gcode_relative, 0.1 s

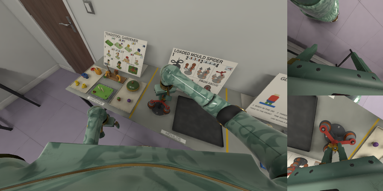R 434 -97 144, 0 1 -100, -27 96 1, 19. L 278 244 4, 0 0 -100, 0 100 0, 110. Base. Camera 107 3 659, 55 3 -83, 5 -100 0

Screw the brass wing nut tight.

T1 G91 G1 X0.8 Y0.0 Z0.0 A0.1 B-0.4 C-0.1 S51.9
